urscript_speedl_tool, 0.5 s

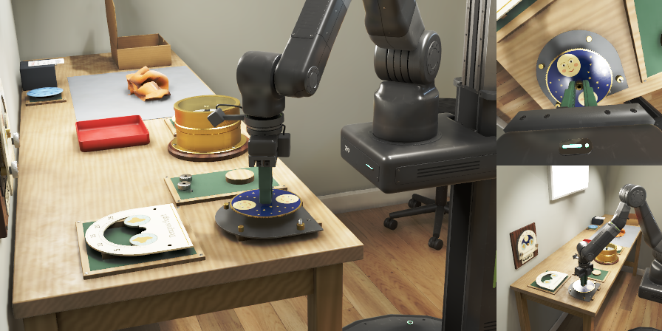R 13 509 1224, -1 100 0, 12 0 99, 14. Base. Camera 564, -1 35 94, 100 4 0

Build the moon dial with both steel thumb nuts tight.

speedl(in_tool([-0.001, 0.000, 0.022, 0.00, 0.00, 0.00]), a=5)
rq_move(255)
set_base([0.000, 0.000, 0.000])
